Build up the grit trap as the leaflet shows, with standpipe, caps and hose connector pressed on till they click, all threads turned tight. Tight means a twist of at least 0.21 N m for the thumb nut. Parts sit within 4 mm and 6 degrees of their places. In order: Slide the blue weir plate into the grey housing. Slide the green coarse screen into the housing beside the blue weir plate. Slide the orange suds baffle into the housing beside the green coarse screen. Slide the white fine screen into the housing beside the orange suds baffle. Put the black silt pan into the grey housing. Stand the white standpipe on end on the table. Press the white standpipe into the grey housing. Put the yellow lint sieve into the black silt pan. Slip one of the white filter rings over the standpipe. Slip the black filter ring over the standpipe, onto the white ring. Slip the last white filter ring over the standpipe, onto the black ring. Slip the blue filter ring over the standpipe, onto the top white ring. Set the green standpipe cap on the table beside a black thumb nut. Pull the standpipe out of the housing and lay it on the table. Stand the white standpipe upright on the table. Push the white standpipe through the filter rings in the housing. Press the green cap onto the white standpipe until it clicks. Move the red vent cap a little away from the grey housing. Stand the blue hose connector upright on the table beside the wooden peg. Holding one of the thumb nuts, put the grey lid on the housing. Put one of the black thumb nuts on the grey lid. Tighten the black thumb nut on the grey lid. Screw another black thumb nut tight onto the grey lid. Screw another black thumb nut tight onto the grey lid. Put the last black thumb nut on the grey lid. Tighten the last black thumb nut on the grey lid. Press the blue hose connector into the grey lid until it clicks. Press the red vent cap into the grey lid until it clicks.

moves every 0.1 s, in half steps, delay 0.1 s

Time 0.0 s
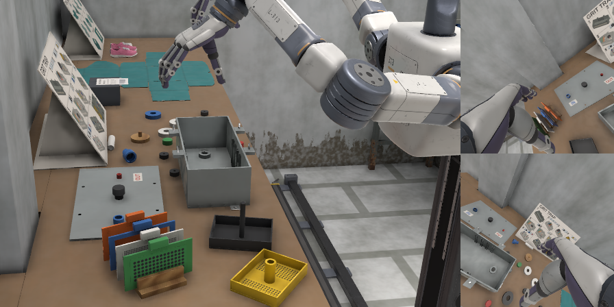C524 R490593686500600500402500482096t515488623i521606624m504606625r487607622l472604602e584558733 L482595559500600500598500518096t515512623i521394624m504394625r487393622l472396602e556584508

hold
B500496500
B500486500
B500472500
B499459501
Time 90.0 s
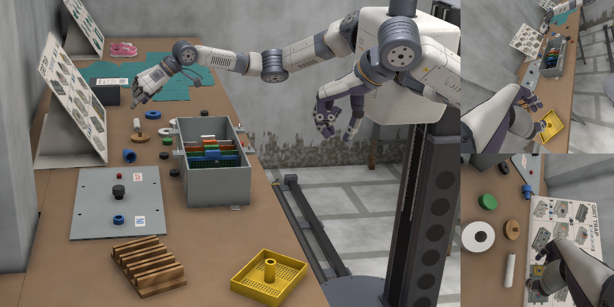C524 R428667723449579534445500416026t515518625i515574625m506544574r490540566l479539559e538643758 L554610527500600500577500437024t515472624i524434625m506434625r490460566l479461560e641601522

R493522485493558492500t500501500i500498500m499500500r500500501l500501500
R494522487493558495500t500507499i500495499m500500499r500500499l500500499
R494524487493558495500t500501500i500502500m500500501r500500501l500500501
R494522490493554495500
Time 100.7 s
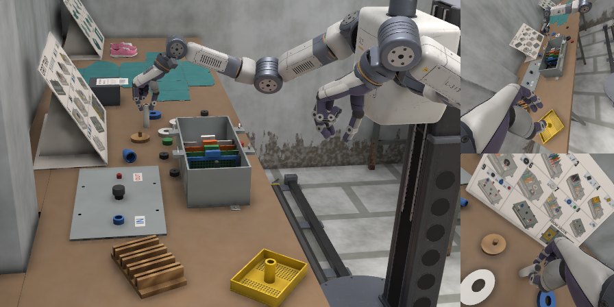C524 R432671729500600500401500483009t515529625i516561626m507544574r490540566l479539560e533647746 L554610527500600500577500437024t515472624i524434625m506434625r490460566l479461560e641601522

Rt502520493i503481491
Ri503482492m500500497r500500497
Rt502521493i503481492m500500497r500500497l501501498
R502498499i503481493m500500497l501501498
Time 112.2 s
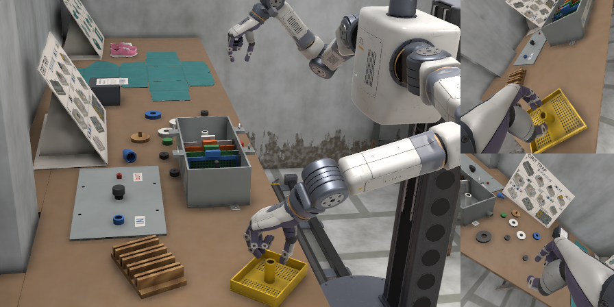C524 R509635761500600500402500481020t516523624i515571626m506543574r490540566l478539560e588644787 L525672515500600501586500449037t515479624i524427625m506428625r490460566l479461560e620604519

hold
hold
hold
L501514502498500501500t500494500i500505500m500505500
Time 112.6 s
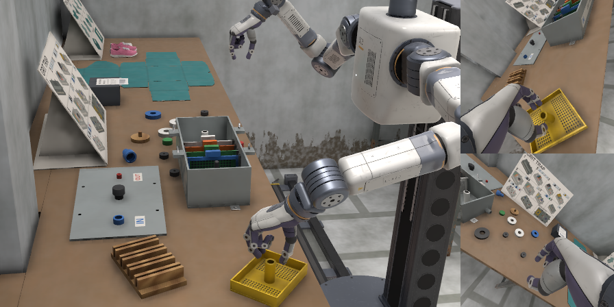C524 R510635763500600500402500482020t516523624i515571626m506543574r490540566l478539560e588644788 L525672515500600501586500449037t515479624i524427625m506428625r490460566l479461560e620604519

L500528503
L500532500t500494500i500505500m500505500
L500528500t500495500i500505500m500505500
L500518500t500496500i500505500m500505500
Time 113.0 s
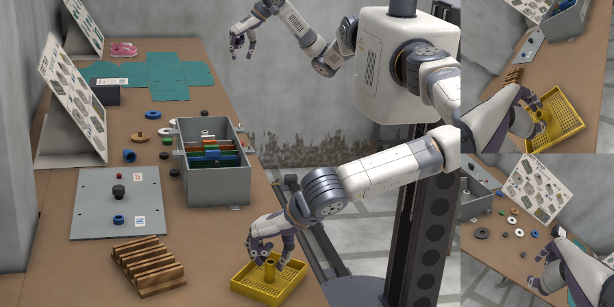C524 R510635763500600500402500482020t516523624i515571626m506543574r490540566l478539560e588644788 L525677515500600500586500449025t515473624i524433625m506433625r490460566l479461560e619604519

Lt500496500i500505500m501505500
L500500500t500496500i500505500m501505500
Lt500501500i500505500m500501500
Lt500497499i500502499m500502499
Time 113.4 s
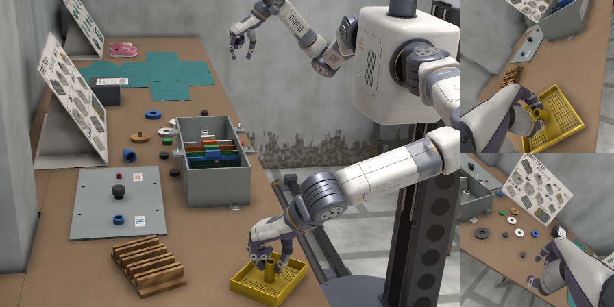C524 R510635763500600500402500482020t516523624i515571626m506543574r490540566l478539560e588644788 L525679516500600500586500449018t515471625i524438626m507438626r490460566l479461560e618605519

Lt501490497i499503498m499504498r500500498l500499498
Lt502484495i499505498m500506497r500500497l501500497
Lt501487497i499504499m500505498l501500497
Lt501489497i499505499r500500497l501500497
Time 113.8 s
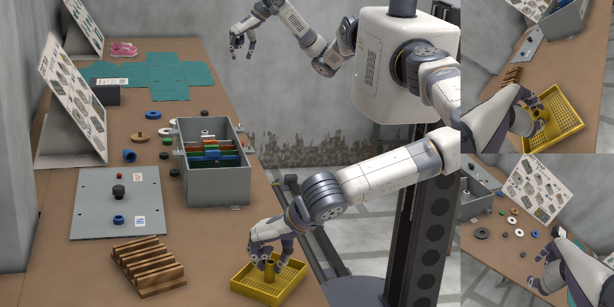C524 R510635763500600500402500482020t516523624i515571626m506543574r490540566l478539560e588644788 L525679516500600500586500449015t515469624i524438625m506438625r490460564l479461558e619605519

Lr500500497
Lt501489497i499506498l500500498
Lr500500497l500500498
L500496500t501488497m499506498l500500498
L498480507499502498500r500499497l500499498
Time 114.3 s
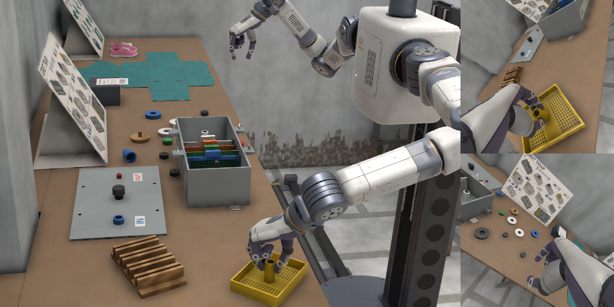C524 R510635763500600500402500482020t516523624i515571626m506543574r490540566l478539560e588644788 L525679516500600500586500449015t515469624i524439625m507438625r490460560l479461554e619605519

L494460518499506498500l500499498
L485444544500512500500
L478436569500518500500t501487496r499499498l500499499
L473434582500520500500t501485495i499507498m500507497l500499499
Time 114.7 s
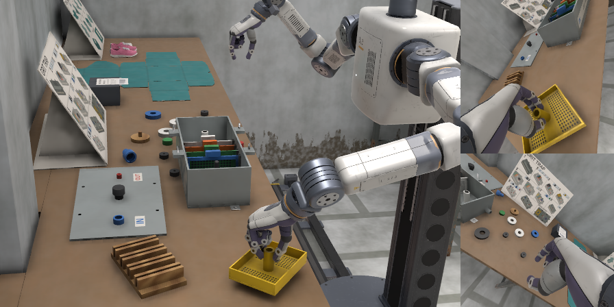C524 R510635763500600500402500482020t516523624i515571626m506543574r490540566l478539560e588644788 L523670522500600500582500443015t515469624i524439625m506439625r490459557l479460552e618604519

L471436583500522500500r500499499e476488500
L472436584500522500500t501485495r500498499l500499499e467488499
L472436584500522500500i498508498e462488501
L472438584500522500500e457490503
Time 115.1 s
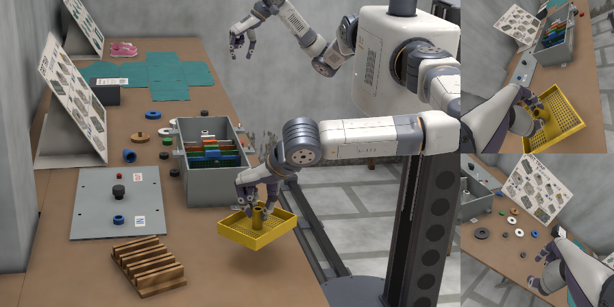C524 R510635763500600500402500482020t516523624i515571626m506543574r490540566l478539560e589644788 L517658538500600499574500432015t515468624i524438625m506438625r490458556l478458551e614602519

L472442587503524500500e451488508
L471454591503524500500e443488510
L469464596500524500500e437488512
L467474600500526500500e428490517
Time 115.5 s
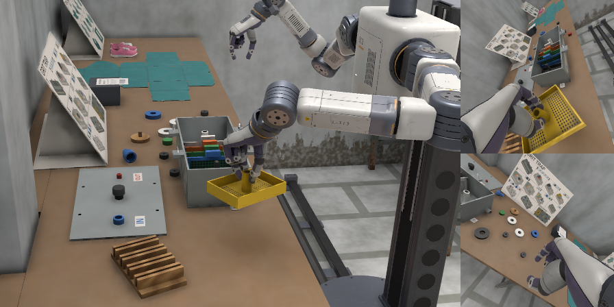C524 R510635763500600500402500482020t516523624i515571626m506543574r490540566l478539560e588644788 L511645559499600500559500419015t515468624i524438626m506438625r490457556l478458551e600599521

L467484602500528500500e422492523
L467498602500526500500e424498526
R500500500 L467508602503526500500e420502532
L467516600503526500500e419500538
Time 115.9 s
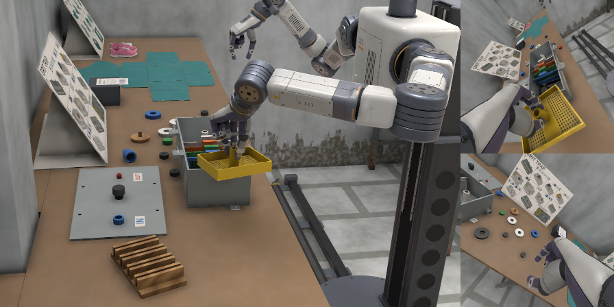C524 R510635763500600500402500482020t516523624i515571626m506543574r490540566l478539560e588644788 L504642578500600499544499410015t515468624i524438626m506438625r490457556l478458551e588598525

L467518600500526500500
L469518596498526501500
L474520589501524502500
L481518564501516502500
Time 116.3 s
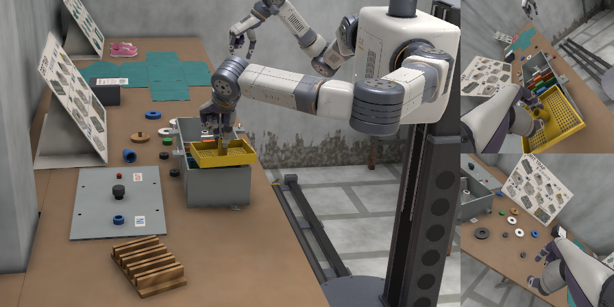C524 R510635763500600500402500482020t516523624i515571626m506543574r490540566l478539560e588644788 L497647602500600499523500403015t515468624i524438626m506438625r490457556l478458551e567600537

L489516539500510500500
L495510515
hold
L500498500
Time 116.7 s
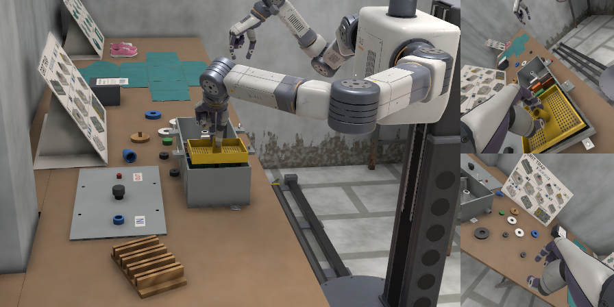C524 R510635763500600500402500482020t516523624i515571626m506543574r490540566l478539560e588644788 L494650609500600500517500401015t515468624i524438626m506438625r490457556l478458551e563601540

hold
hold
L500502497503500500500
L499506496506502500500t500486496i499508497
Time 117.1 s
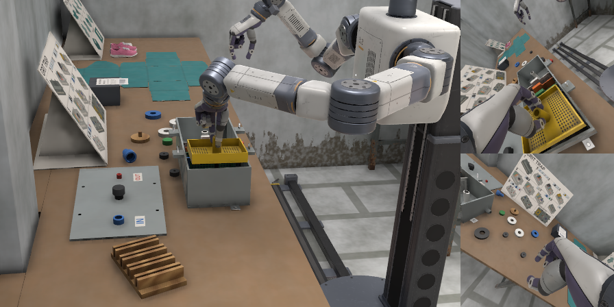C524 R510635763500600500402500482020t516523624i515571626m506543574r490540566l478539560e588644788 L494650609500600500517500401015t515468624i524438626m506438625r490457556l478458551e563601540

L499510496507504499500
L500510497
L502510499
L500510500e500498500
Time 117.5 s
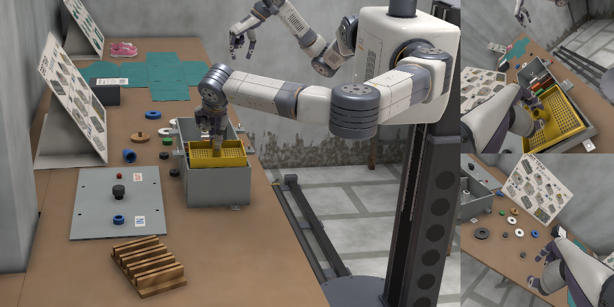C524 R510635763500600500402500482020t516523624i515571626m506543574r490540566l478539560e588644788 L494652609500600504515504401015t514469624i524439625m506438625r490457556l478458551e563604540

L500510500e500498500
L500510500e500500500
L500510500
L500510500
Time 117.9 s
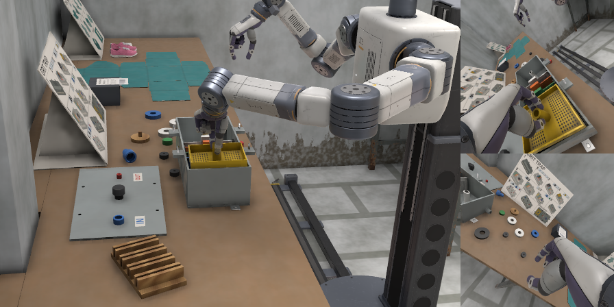C524 R510635763500600500402500482020t516523624i515571626m506543574r490540566l478539560e588644788 L494654609500600504515504401015t514469624i524439625m506438625r490457556l478458551e563604540

L500512500
L500510500
L500510500
L500510500
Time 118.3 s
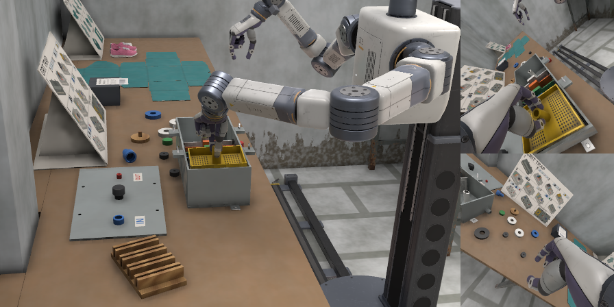C524 R510635763500600500402500482020t516523624i515571626m506543574r490540566l478539560e588644788 L494657609500600504515504401015t514469624i524439625m506439625r490457556l478458551e563605540

L500508500
L500504500t502485496
hold
hold
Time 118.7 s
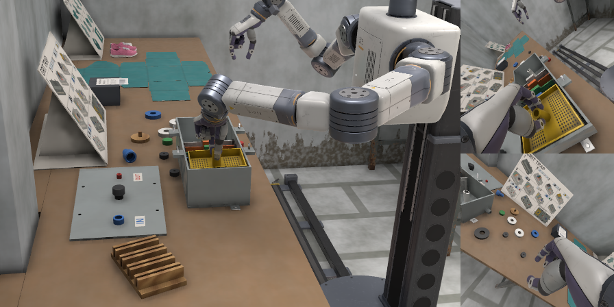C524 R510635763500600500402500482020t516523624i515571626m506543574r490540566l478539560e588644788 L494658609500600504515504401015t514469624i524439625m506439625r490457556l478458551e563605540

L500518500
L500536500
L502548499
L500548500
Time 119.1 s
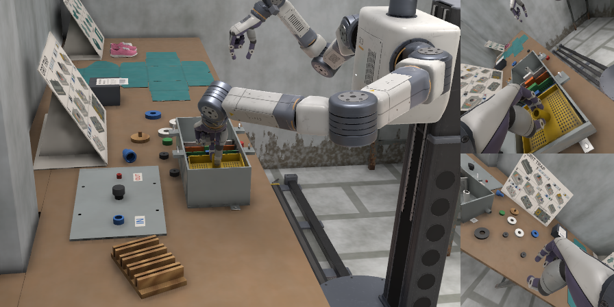C524 R510635763500600500402500482020t516523624i515571626m506543574r490540566l478539560e588644788 L494665609500600504515504401015t514469625i524439625m506438625r490457556l478458551e563609540

L500538500
L500524500
Le500498500
hold
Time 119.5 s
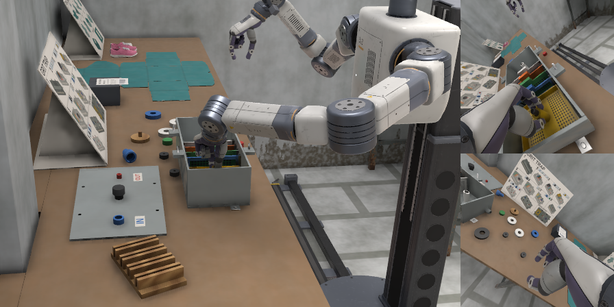C524 R510635763500600500402500482020t516523624i515571626m506543574r490540566l478539560e588644788 L494670609500600504515504401015t514468624i524439625m506438625r490457556l478458551e563612541

hold
hold
L500502500499500498500t501492498i499504499m500504499
Lt500501500i500501500m500501500
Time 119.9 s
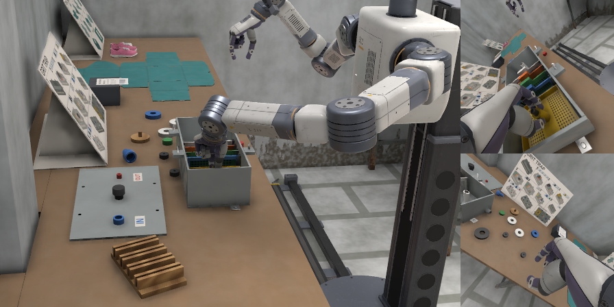C524 R510635763500600500402500482020t516523624i515571626m506543574r490540566l478539560e588644788 L494670609500600504515504401015t514468624i524439625m506438625r490457556l478458551e563611541

Lt500502500i500498500m500498500
Lt500504500i500496500m500496500
Lt500509500i500490500m500490500r500501502l500501501
Li500492500m500491500r500504504l501503503
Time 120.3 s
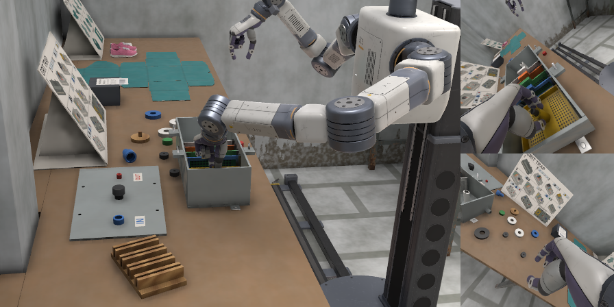C524 R510635763500600500402500482020t516523624i515571626m506543574r490540566l478539560e588644788 L494670609501600503515503401025t514474625i524434625m506434626r490457556l478458551e563611541

Lt501505500m500495500r500501505l500501504
Lt501501500r500501503l501501503
Lr500499505l501501506
hold
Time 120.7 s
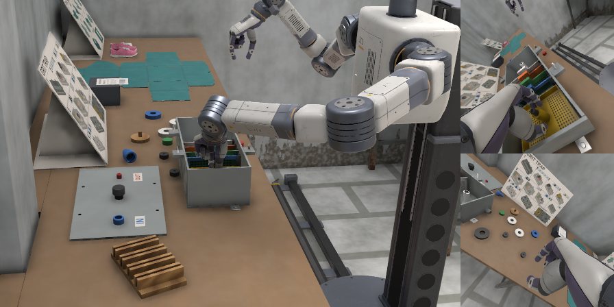C524 R510635763500600500402500482020t516523624i515571626m506543574r490540566l478539560e588644788 L494670609501600503515503401035t515478625i524429625m506428626r490459561l478460555e563611541

hold
Lr500500502
hold
Lr500501501
Lr500501501
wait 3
Rt499499500i500501500m500500501
Rt499492502i501510502m499501512
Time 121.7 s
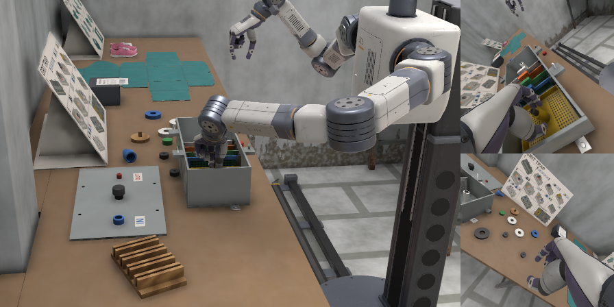C524 R510635763500600500402500482020t515523624i515572626m506543574r490540566l478539560e588644788 L494670609501600503515503401035t515478625i524429625m506428626r490460566l479461559e563611541

Rt499479502i502521501m499513534
Rt500471499i505526499m498544547
Rt501474497i504522497m500558537
Ri503514497m501543516
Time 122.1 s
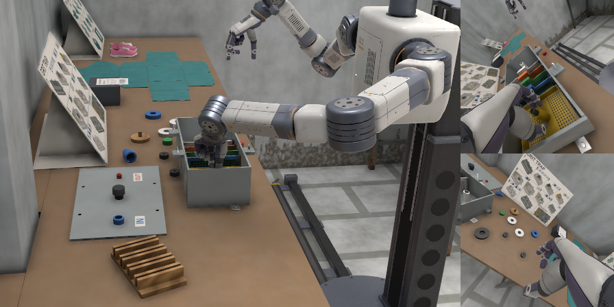C524 R510635763500600500402500482080t515495625i519599626m505581623r490540566l478539560e588644788 L494670609501600503515503401035t515478625i524429625m506428626r490460566l479461559e563611541

Ri504507498m502525502
Rm501510500
Ri503501500
Rm500502500
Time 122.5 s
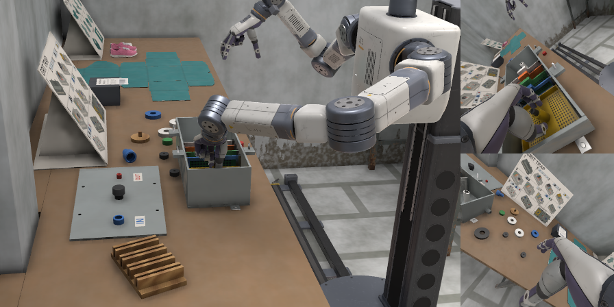C524 R510635763500600500402500482096t516488623i523606624m506605626r490540566l478539560e588644788 L494670609501600503515503401035t515478625i524429625m506428626r490460566l479461559e563611541

hold
hold
hold
R492492494500496500500t499510501i500492501m500494499 L500478500
R480488483500492500500t499516501i500485501m500488499 L502456499
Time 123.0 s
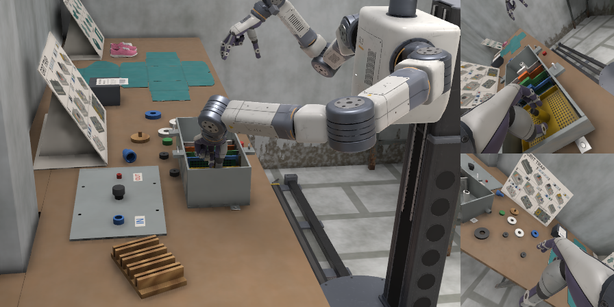C524 R509634763500600500402500481096t515490623i524604625m506605625r490540566l478539560e588643788 L494669609501600503515503401035t515478625i524429625m506428626r490460566l479461559e563610541

R460508466500486500500i500486501m500488500 L505434493
R444536453500480500500t500506500i500495500m500494500 L511424485500498500500e518464482
R436550447500476500500t500502500i500498500m500494500 L525432465500496500500e536464469
R435552443498476501500i500499500m500496500 L543448442500494500500e556474457
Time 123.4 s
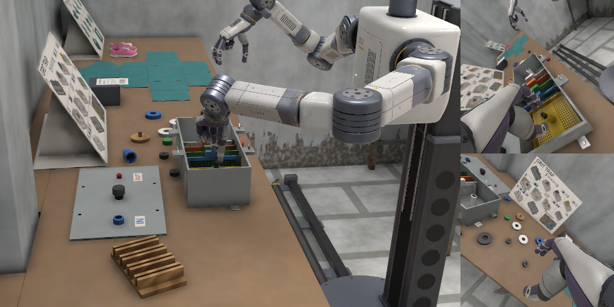C524 R498640754501600501406501467074t515503624i524591626m506593625r490540566l478539560e582637790 L497654605500600503517503401035t515478625i524429625m506428626r490460566l479461559e567603537

R435550443498476501500 L554464427500492500500e573484450
R433552441498474501500e451482495 L560476419500492500500e582490451
R435552443500474503500e442504479 L560484419499492498500e584494457
R433552444500476503500e436530463 L558484421499492498500e585494464
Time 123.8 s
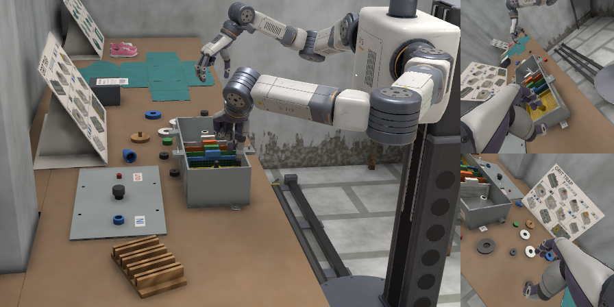C524 R485651742501600501413501450071t515504624i524590626m506590625r490540566l478539560e572633789 L509648588499600503523503403035t515478625i524429625m506428626r490460566l479461559e584601526

R432552442498476501500 L560482419499492498500
R433552441498476501500 L560482419499492498500
R435550443500476503500 L560482419499492498500
R435552443500476503500 L560484417499492498500
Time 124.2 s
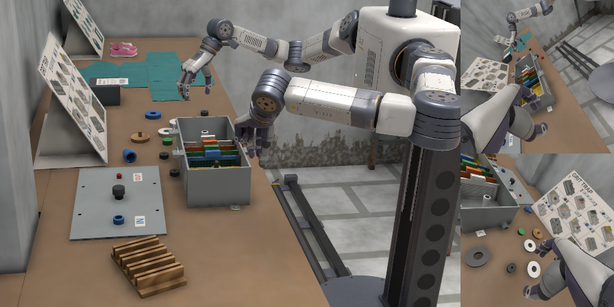C524 R470662729500600500424500436071t515504624i524590626m506590625r490540566l478539560e557641778 L522644571500600502529502404035t515478625i524429625m506428626r490460566l479461559e603600521

R433552441500474500500 L560482417500492500500
R436550444500476500500 L560482419500492500500
R439546447500478503500 L558482421499492498500
R444544453500480503500 L561482418499492498500
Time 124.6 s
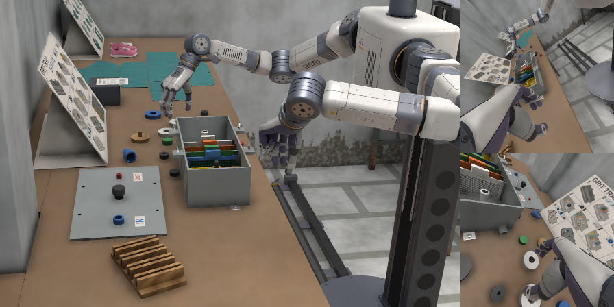C524 R458672719501600500435500424071t515504624i524590626m506590625r490540566l478539560e547645766 L534641555499600501534502406035t515478625i524429625m506428626r490460566l479461559e617600519

R464538470501486502500 L560482419497492500500
R484532485 L558484421497492500500
R496518495 L557484425499492498500
R499506498498500501500 L553484430499492498500
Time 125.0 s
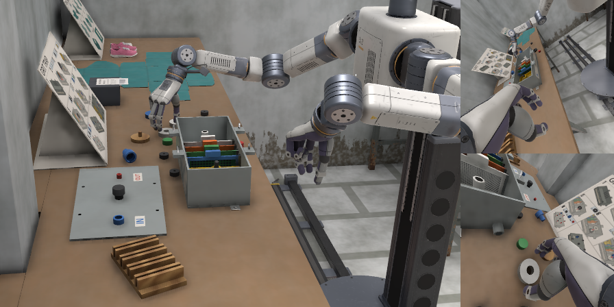C524 R451680713500600500442500419071t515504624i524590626m506590625r490540566l478539560e539646756 L548637536499600500540500409035t515478625i524429625m506428626r490460566l479461559e634600521

R498500501 L539488448499494498500
R498500501500500500500 L525492465
L510496484
L502500496500498500500
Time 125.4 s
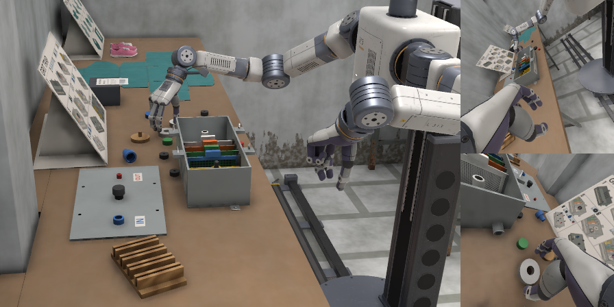C524 R451680713500600500442500419071t515504624i524590626m506590625r490540566l478539560e539647756 L554635528499600500543500410035t515478625i524429625m506428626r490460566l479461559e639600522

L500500500
hold
R500502500t500506500i500496500m500495500
R500512500
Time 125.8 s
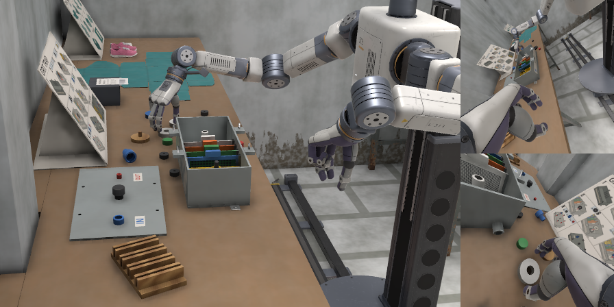C524 R451680713500600500442500419071t515504624i524590626m506590625r490540566l478539560e539646756 L555635527499600500544500410035t515478625i524429625m506428626r490460566l479461559e639600522

R501522502i500496500m500495500
R501526502t500505500i500496500m500495500
R500524500t500505500i500496500m500495500
R500516500i500496500m500495500
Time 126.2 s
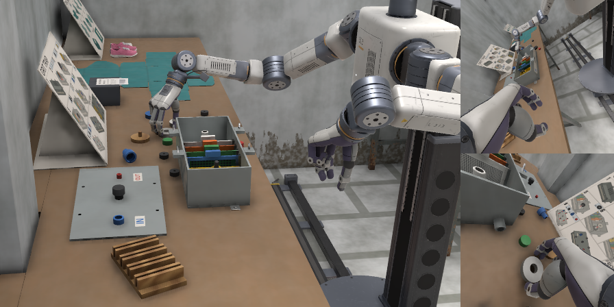C524 R451685713500600500442500419056t515512624i524584626m506582625r490540566l478539560e540648756 L554635527500600500544500410035t515478625i524429625m506428626r490460566l479461559e639600522

Rt500504500i500495500m500495500
R500500500t500504500i500495500m501500500
Rt500499500i500495500m500501500
Rt500502500i500499500m500499500
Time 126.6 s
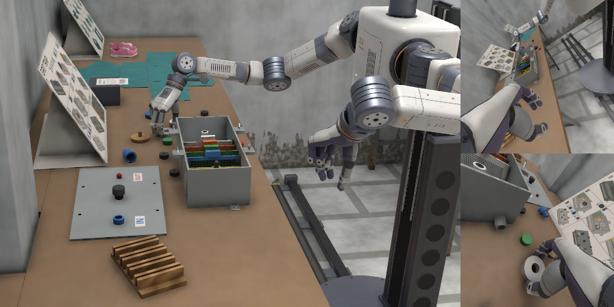C524 R451686713500600500442500419052t515514624i524580626m506580625r490540566l478539560e540648755 L554635527499600500544500410035t515478625i524429625m506428626r490460566l479461559e639600522

Rt501509499i499496499m500495499r500500498l501500498
Rt501517498i499494499m500492499r500500497
Rt501518497i499492499m500492498l501500497
Rt501518497i499491499m500491498r500500497
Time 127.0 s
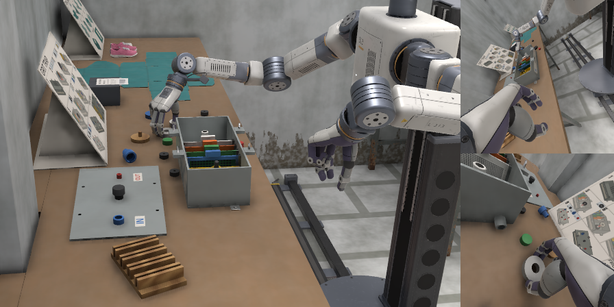C524 R451686713500600500442500419049t515515624i524579625m506579625r490540563l479539557e540648755 L554635527499600500544500410035t515478625i524429625m506428626r490460566l479461559e639600522

Ri499490499m500490498r500500497l501500497
Rr500500497
Rr500500497l500500498
R502496499r500500497l500500498
R503478495
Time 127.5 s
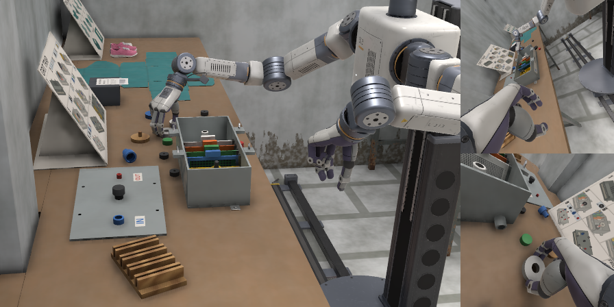C524 R451686713500600500442500419049t515515624i523579625m506579625r490540560l479539554e540648756 L554635527500600500544500410035t515478625i524429625m506428626r490460566l479461559e639600522

R508458491r500501498l500501498
R519434473
R533418456
R539412448r499501499l500501499
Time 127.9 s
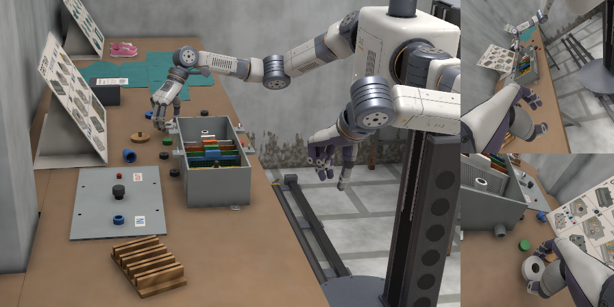C524 R453677710500600500442500419049t515515624i523579625m506579625r491540558l479540552e540647757 L554635527500600500544500410035t515478625i524429625m506428626r490460566l479461559e639600522

R541414446
R540416445
R543422442i500491499r500502499l500501499
R550440433
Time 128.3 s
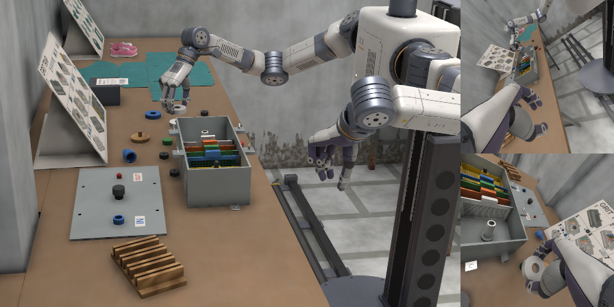C524 R463656697499600500442500419049t515515624i524578625m506579625r490541557l478541551e537643756 L554635527500600500544500410035t515478625i524429625m506428626r490460566l479461559e639600522

R555464423
R560492417
R560516417
R558538423
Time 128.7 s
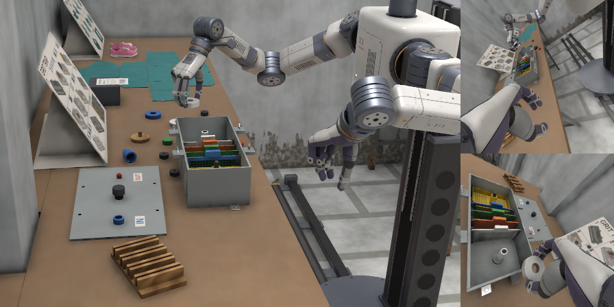C524 R473650683499600500442500419049t515515624i524578625m507579625r490543556l478542551e535644752 L554635527500600500544500410035t515478625i524429625m506428626r490460566l479461559e639600522

R549546437
R531546460
R513538484
R502524496
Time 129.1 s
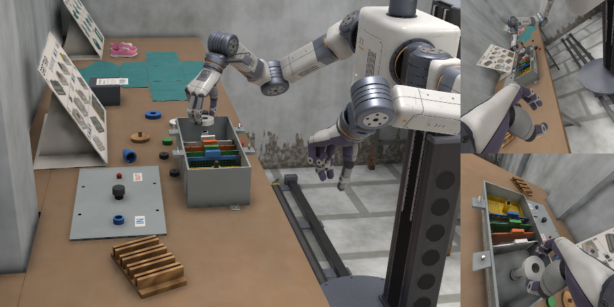C524 R483659669500600500442500419049t515515624i524578625m507579625r490543556l478542551e537651748 L554635527500600500544500410035t515478625i524429625m506428626r490460566l479461559e639600522

hold
R500500500
hold
hold
hold
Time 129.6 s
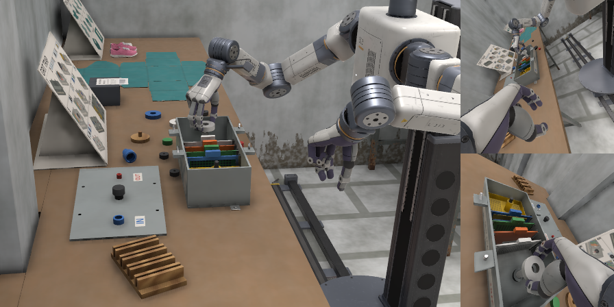C524 R484662669500600500442500419049t515515624i524578625m507579625r490543556l478542551e539652748 L554635527499600500544500410035t515478625i524429625m506428626r490460566l479461559e639600522

R500502500
R500506500
R500508500
R500508500
R500510500
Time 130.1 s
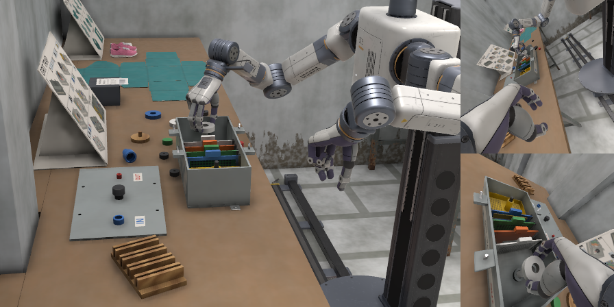C524 R484663669500600500442500419049t515515624i524578625m507579625r490543556l478542551e539653748 L554635527499600500544500410035t515478625i524429625m506428626r490460566l479461559e639600522

R500510500
R500508500501500502500
R500508500
R500506500
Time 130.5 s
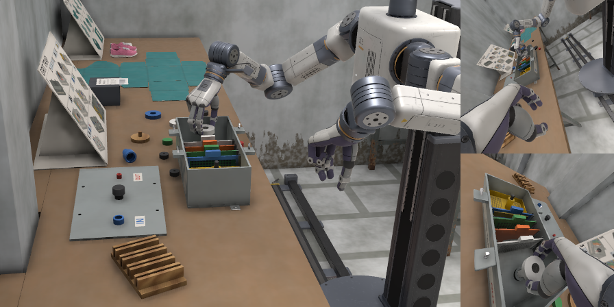C524 R484665669499600500442500419049t515515624i524578625m507579625r490543556l478542551e540653748 L554635527499600500544500410035t515478625i524429625m506428626r490460566l479461559e639600522

R500504500
hold
hold
hold
R500514500
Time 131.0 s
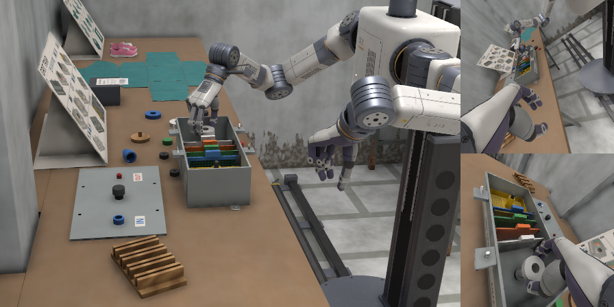C524 R484666669499600501442500419049t515515624i524578625m507579625r490543556l478542551e540653748 L554635527499600500544500410035t515478625i524429625m506428626r490460566l479461559e639600522

R500530500
R500542500
R500548500
R500548500
